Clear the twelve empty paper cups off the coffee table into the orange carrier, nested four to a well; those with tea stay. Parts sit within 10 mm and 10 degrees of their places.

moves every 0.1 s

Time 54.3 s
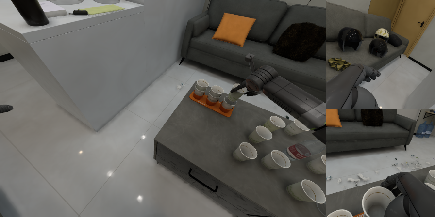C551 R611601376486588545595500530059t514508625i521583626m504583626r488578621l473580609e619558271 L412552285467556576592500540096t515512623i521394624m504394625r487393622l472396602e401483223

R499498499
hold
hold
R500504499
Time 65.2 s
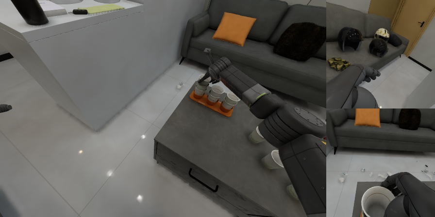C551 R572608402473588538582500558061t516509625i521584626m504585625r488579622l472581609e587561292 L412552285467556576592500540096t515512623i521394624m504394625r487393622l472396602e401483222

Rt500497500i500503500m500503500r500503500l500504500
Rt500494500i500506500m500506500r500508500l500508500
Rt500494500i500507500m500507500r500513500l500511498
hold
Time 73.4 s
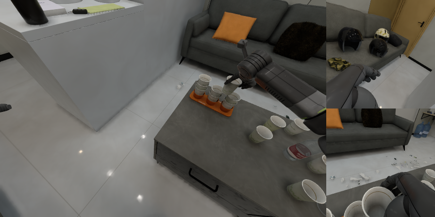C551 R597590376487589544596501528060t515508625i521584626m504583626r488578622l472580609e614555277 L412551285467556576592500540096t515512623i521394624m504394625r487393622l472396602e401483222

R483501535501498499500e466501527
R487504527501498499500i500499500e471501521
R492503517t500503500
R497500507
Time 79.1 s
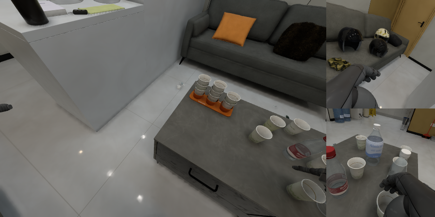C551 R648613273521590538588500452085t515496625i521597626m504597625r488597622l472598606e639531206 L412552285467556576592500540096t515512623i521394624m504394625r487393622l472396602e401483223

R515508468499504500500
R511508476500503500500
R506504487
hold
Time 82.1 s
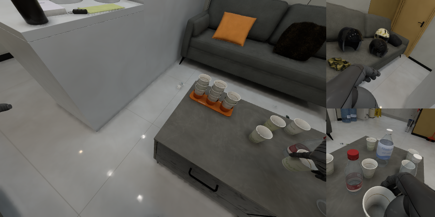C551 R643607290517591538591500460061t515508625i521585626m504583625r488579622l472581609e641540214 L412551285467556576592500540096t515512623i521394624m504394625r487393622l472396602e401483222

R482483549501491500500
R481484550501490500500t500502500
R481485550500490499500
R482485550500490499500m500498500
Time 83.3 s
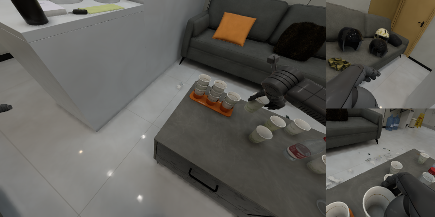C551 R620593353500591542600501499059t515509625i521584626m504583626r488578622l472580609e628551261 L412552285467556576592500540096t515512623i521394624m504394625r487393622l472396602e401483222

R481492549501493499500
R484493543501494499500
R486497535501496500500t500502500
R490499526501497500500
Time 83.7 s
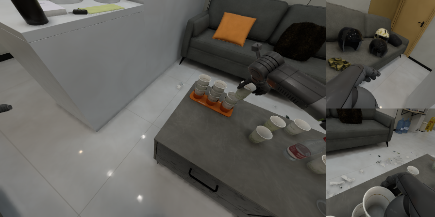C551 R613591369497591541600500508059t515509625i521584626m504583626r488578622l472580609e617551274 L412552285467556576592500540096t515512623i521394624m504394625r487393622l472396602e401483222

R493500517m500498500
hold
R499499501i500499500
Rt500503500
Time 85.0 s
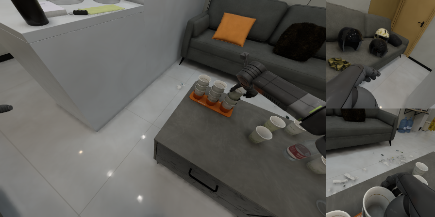C551 R611604376496591542600500510057t515510625i521583625m504581625r487578622l472579609e613556278 L412552285467556576592500540096t515512623i521394624m504394625r487393622l472396602e401483222

R499512500m500498500r500499500
R500507499t500501500i500500501m500499500
R500503499t500499500i500501500m500501500r500501500l500501500
Rt500498500i500502500m500502500r500502500l500502500
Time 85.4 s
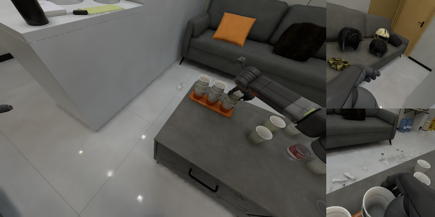C551 R611608376496591542600500510058t515509625i521583626m504582625r487577622l472579609e612557277 L412552285467556576592500540096t515512623i521394624m504394625r487393622l472396602e401483222

Rt500498500i500503500m500503500r500503500l500503500
Rt500497500i500503500m500503500r500504500l500503500
R499498499t500494500i500506500m500507500r500508500l500507500
Rt500493500i500508500m500509500r500514500l501510499
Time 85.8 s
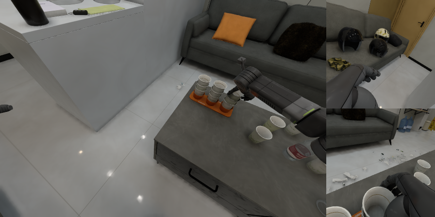C551 R611608376496591542600500510066t515505625i521587625m504586625r487582622l472584609e612558278 L412552285467556576592500540096t515512623i521394624m504394625r487393622l472396602e401483222

Ri500506500
hold
R499497499l499503499
R499490499l499503499
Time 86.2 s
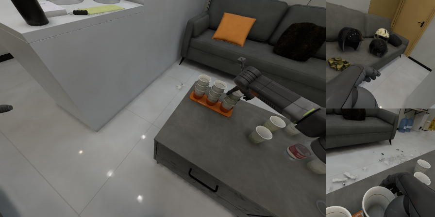C551 R611608376496591542600500510078t515500625i521593625m504593625r487594622l473593608e612558278 L412552285467556576592500540096t515512623i521394624m504394625r487393622l472396602e401483222

R501482498
R508475491500501500500
R515473483501502500500t500497500i500503500m500504500r501503500l500503499
R525474473501504500500t500496500i500504500r501504500
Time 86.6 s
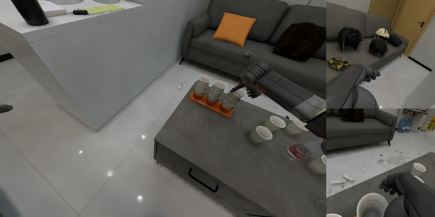C551 R614600373496591542600500508080t515499625i521594625m504594625r487595622l472595607e616555275 L412552285467556576592500540096t515512623i521394624m504394625r487393622l472396602e401483222

R533477465501505500500l500503499e527489472
R538480460501507499500e528489467
R538482459501508499500
R537483460501508500500
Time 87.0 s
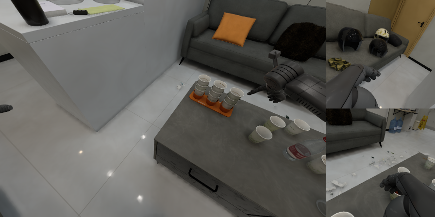C551 R629592358501590544600499499086t515496625i521597625m504597625r488598622l472598606e627550261 L412552285467556576592500540096t515512623i521394624m504394625r487393622l472396602e401483222

R537483460501509500500
R537484460501509500500
R537484460502510500500
R537484459502510499500
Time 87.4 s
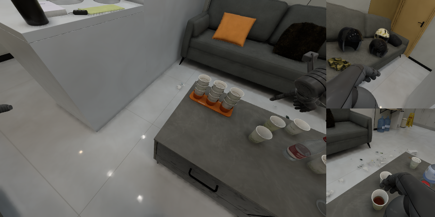C551 R643586344506589545599499488086t515496625i521597625m504597625r488598622l472598606e635548247 L412552285467556576592500540096t515512623i521394624m504394625r487393622l472396602e401483222

R537484460501510499500
R538485459501510500500
R538487459501510500500
R538489459502510499500
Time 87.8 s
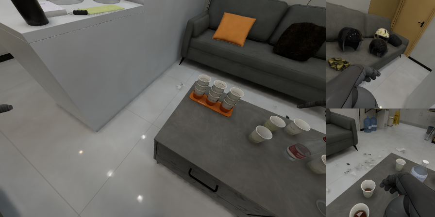C551 R661580326514588546596499472086t515496625i521597625m504597625r488598622l472598606e639545232 L412552285467556576592500540096t515512623i521394624m504394625r487393622l472396602e401483223

R538492459502510499500
R538497458502510500500e504500468
R538502458501510500500e502501469
R538510460501509500500e500498470
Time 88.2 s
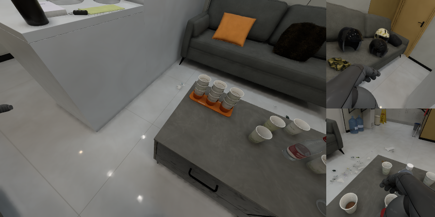C551 R677579309521587546591500459086t515496625i521597625m504597625r488598622l472598606e641545219 L411552285467556576592500540096t515512623i521394624m504394625r487393622l472396602e401483223

R536517462501507499500e499494472
R532527466501506499500e499498478
R528534470501505499500
R521543476
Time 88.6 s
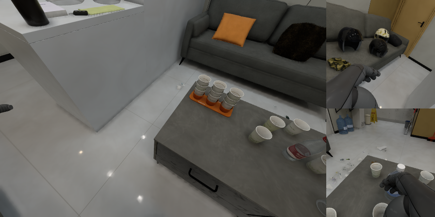C551 R690590296525586545587500451086t515496625i521597625m504597625r488598622l472598606e641544209 L411552286467556576592500540096t515512623i521394624m504394625r487393622l472396602e401483223

R516549481500502500500
R509546489
R505541493500501500500
R502533497
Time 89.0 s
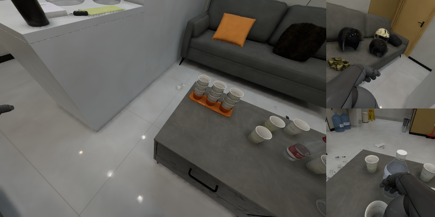C551 R695610291526586545587500450086t515496625i521597625m504597625r488598622l472598606e641543210 L411552286467556576592500540096t515512623i521394624m504394625r487393622l472396602e401483223

R501524498
R499512499
hold
hold
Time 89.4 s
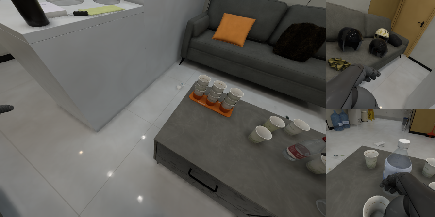C551 R696617290526586544586500449086t515496625i521597625m504597625r488598622l472598606e641543213 L411552286467556576592500540096t515512623i521394624m504394625r487393622l472396602e401483223

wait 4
R499498500
hold
hold
R500498500
hold
hold
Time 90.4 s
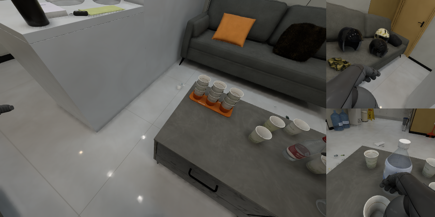C551 R696617290526586544586500449086t515496625i521597625m504597625r488598622l472598606e641543213 L411552286467556576592500540096t515512623i521394624m504394625r487393622l472396602e401483223

R500505499
R500512499
R500519499
R500520499t500502500i500497500m500497500r500499500
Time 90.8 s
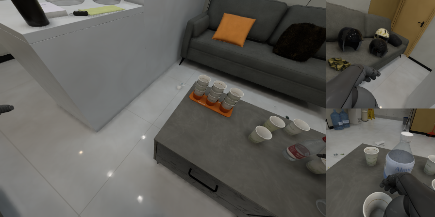C551 R696622290526586544586500450086t515496625i521597625m504597625r488598622l472598606e641544215 L411552286467556576592500540096t515512623i521394624m504394625r487393622l472396602e401483223

R500518499t500508500i500492500m500492500r500493500l500495502
R499514499t500511500i500488500m500488500r500489500l501492503
R499507499t500510500i500489500m500489500r500489500
R499502499t500504500i500495500m500495500r500496500l500491502
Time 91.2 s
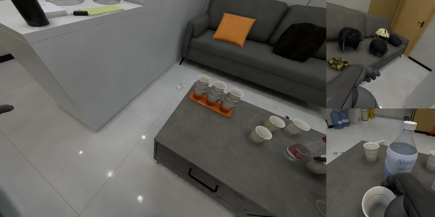C551 R696628290526586544586500450062t515507625i521584625m504584625r488586622l473590608e641545219 L411552286467556576592500540096t515512623i521394624m504394625r487393622l472396602e401483223

Rt500503500i500497500m500497500r500496500
Rt500501500i500499500m500499500r499494500l500493500
Rr499493500l500496500
Rt500502500i500498500m500499500l500496500
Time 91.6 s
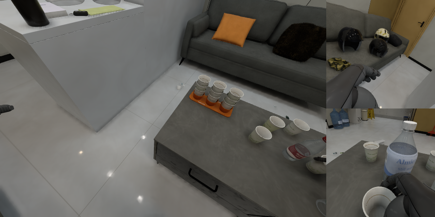C551 R696628290526586544586500450061t515507625i521584625m504584625r487580622l472582609e641545219 L411552286467556576592500540096t515512623i521394624m504394625r487393622l472396602e401483223

hold
R500494500r500499500
R500485500e500501492
R499473500t500502500m500498500r500499500
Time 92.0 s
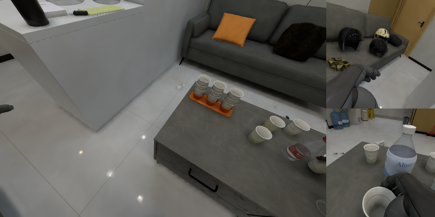C551 R696626290526586544586500450061t515508625i521583625m504584625r487579622l472580609e641545217 L411552286467556576592500540096t515512623i521394624m504394625r487393622l472396602e401483223

R499462502i500498500
R499452505t499503500
R499445509501499500500
R497444515501497500500
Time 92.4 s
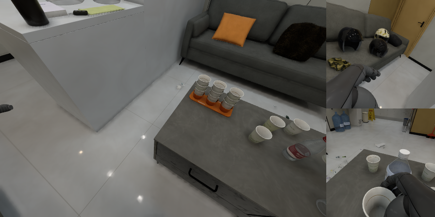C551 R696605293526586545587500450060t515508625i521583626m504583625r487578622l472580609e641543211 L411552285467556576592500540096t515512623i521394624m504394625r487393622l472396602e401483223

R496445521500496500500
R493448529500494500500
R491453535500492500500t501503500i500498500r500499499l500499500
R487460539500490499500
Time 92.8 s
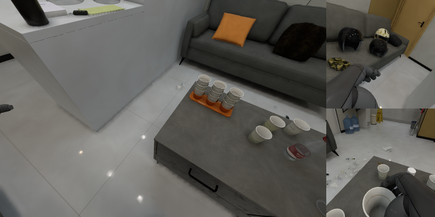C551 R693585306521586547591500459059t515508625i521582626m504583625r487578622l472579609e641543215 L411552286467556576592500540096t515512623i521394624m504394625r487393622l472396602e401483223

R482466543501489499500
R477473546501487500500
R473480546500486500500
R469486547500484500500
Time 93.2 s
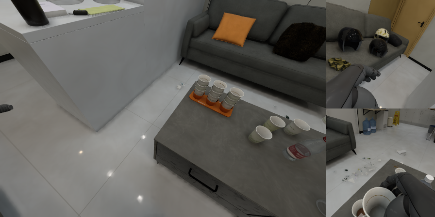C551 R683576325512586550597500476059t515509625i521582626m504583625r487577621l472579609e640545227 L411552285467556576592500540096t515512623i521394624m504394625r487393622l472396602e401483223

R466491546501484500500
R463495545501484500500t500503500i500498500m500498500r500499500l500499500
R461498542501485499500
R459500540501485499500
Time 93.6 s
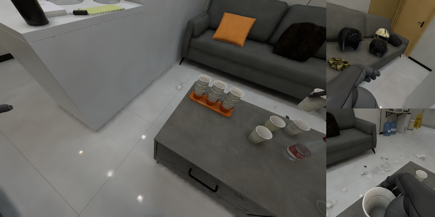C551 R667575343501586552600500499058t515509625i521582626m504582626r487577621l472578609e638546238 L411552285467556576592500540096t515512623i521394624m504394625r487393622l472396602e401483223

R457500539500485500500e492500527
R456500537500486500500
R455499537501487500500
R454502535500487500500
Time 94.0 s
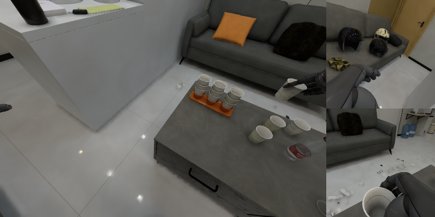C551 R649575358491586551598500518058t515509625i521582626m504582626r487577621l472578609e634546249 L412552285467556576592500540096t515512623i521394624m504394625r487393622l472396602e401483222

R453502534500488500500
R452501532500488500500
R451501532501489500500
R451501531501490500500
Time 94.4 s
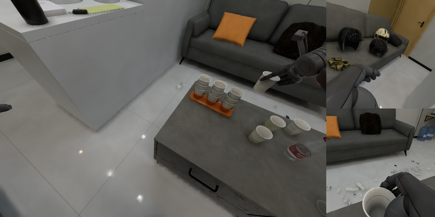C551 R629577372482586548594500534058t515509625i521582626m504582626r487577621l472578609e628547260 L412552285467556576592500540096t515512623i521394624m504394625r487393622l472396602e401483222

R451501530501490500500t500504500i500497500m500498500r500499500l500499500e479500530
R450501529500491500500e476499530
R450501528500492500500e474500530
R448502528500492500500t500503500i500498500e471501530
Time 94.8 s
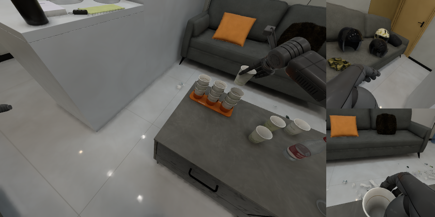C551 R608578384476586546589500546057t515509625i521581626m504581626r487576621l472577609e619547272 L412552285467556576592500540096t515512623i521394624m504394625r487393622l472396602e401483222

R448503527500493500500t500502500i500499500
R448502527501493500500
R448503525501494500500
R450503523500495500500t500501500
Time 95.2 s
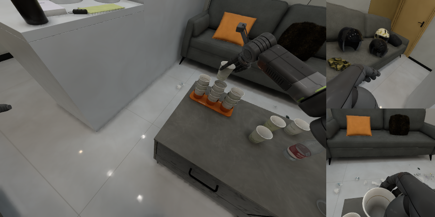C551 R587580395472586543584500554057t515509625i521581626m504581626r487576621l472577609e606548283 L412552285467556576592500540096t515512623i521394624m504394625r487393622l472396602e401483222

R453504521500496500500
R463505517500497500500
R472506512501498500500e473500513
R482504507
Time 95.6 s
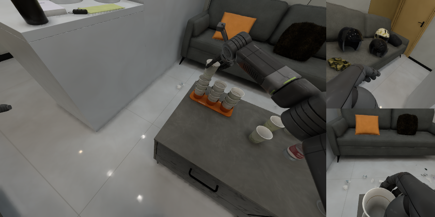C551 R573583402470586542582500557057t515509624i521581626m504581626r487576621l472577609e593549291 L412552285467556576592500540096t515512623i521394624m504394625r487393622l472396602e401483222

hold
hold
hold
R500499499
hold
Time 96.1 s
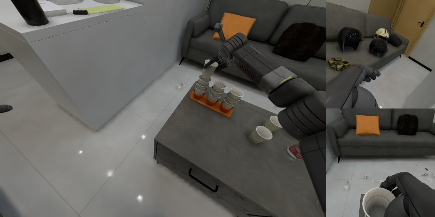C551 R572583402470585543582500557057t515509624i521581626m504581626r487576621l472577609e591549292 L412552285467556576592500540096t515512623i521394624m504394625r487393622l472396602e401483222

R499505500500499500500
R499511501
R499518501
R500520500
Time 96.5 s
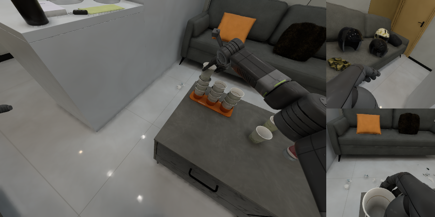C551 R571589403470585542581500558057t515509624i521581626m504581626r487576621l472577609e590551292 L412552285467556576592500540096t515512623i521394624m504394625r487393622l472396602e401483222

R500522499
R500520498
R499516498
R500512499t500501500m500500499
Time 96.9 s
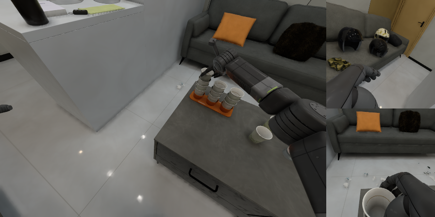C551 R571597403470585542581500558057t515509624i521581626m504581626r487576621l472577609e590555292 L412552285467556576592500540096t515512623i521394624m504394625r487393622l472396602e401483222

R500508499i500499500m500500499
R500504499t500499500i500501500m500501500r500501500l500501500
Rt500498500i500502500m500501501r500502500l500502500
Rt500498500i500503500m500502501r500503500l500503500
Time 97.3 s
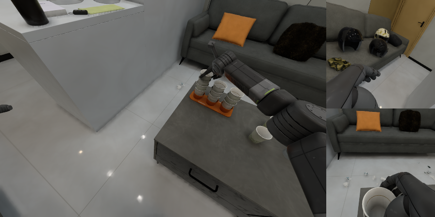C551 R571599403470585542581500558060t515507624i521582626m504582626r487577621l472579609e589556292 L412552285467556576592500540096t515512623i521394624m504394625r487393622l472396602e401483222

Rt500497500i500503500m500503500r500503500l500503500
Rt500495500i500507500m500507500r500507500l500507500
Rt500493500i500510500m500510500r500515500l500514498
Rt500496500
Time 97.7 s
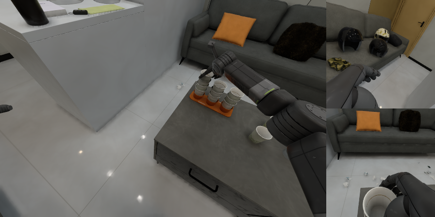C551 R572599403470585542581500558075t515501625i521591626m504591626r487589621l472591608e589556292 L412552285467556576592500540096t515512623i521394624m504394625r487393622l472396602e401483222

Rt500498500
R500498497l500502499
hold
hold
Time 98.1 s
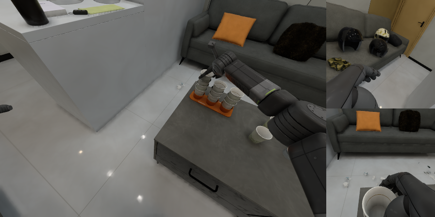C551 R572599403470585542581500558078t515500625i521593626m504593626r487593621l472595607e590556291 L412552285467556576592500540096t515512623i521394624m504394625r487393622l472396602e401483222

hold
R500490499
R502481498
R511474490e515487496
R522477480499501499500t500497500i500504500m500504500r501504500l501502499
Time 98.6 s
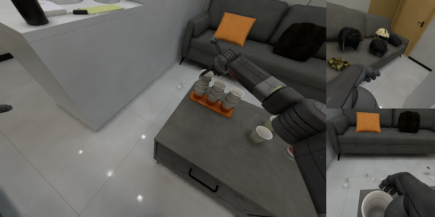C551 R573593401470585542581500558078t515500625i521593626m504593626r487593621l472595607e593554290 L412552285467556576592500540096t515512623i521394624m504394625r487393622l472396602e401483222

R535482471499502499500t500496500l501503499
R542487465500503500500l500502499
R546491462500504501500l500501500
R545492461499504501500
